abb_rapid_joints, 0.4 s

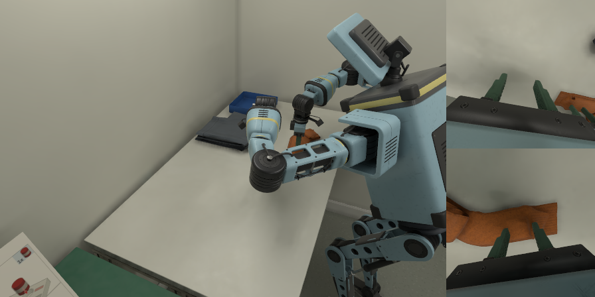R joints 125 3 -105 93 95 -76 -125, 438 55 42, -1 -1 -100, -56 83 -1, 47. L joints 109 78 -68 129 95 -100 85, 382 359 147, 0 0 -100, 57 -82 0, 56. Torso joints 373. Base. Camera -305 1108 839, 65 -52 -55, -64 -77 -2
T_ROB_R: MoveAbsJ [124.9,2.8,-105.1,93.0,95.1,-75.5,-125.1], vmax, fine, tool0;
T_ROB_R: g_MoveTo 47.3;
T_ROB_L: MoveAbsJ [108.9,78.2,-68.2,128.6,95.1,-100.2,85.4], vmax, fine, tool0;
T_ROB_L: g_MoveTo 56.0;
Set_torso [373.2];
Set_base [0.0,0.0,0.0];

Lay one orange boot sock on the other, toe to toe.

T_ROB_R: MoveAbsJ [123.8,2.9,-105.5,92.5,94.5,-74.9,-125.6], vmax, fine, tool0;
T_ROB_R: g_MoveTo 44.3;
Set_base [0.1,0.0,0.0];
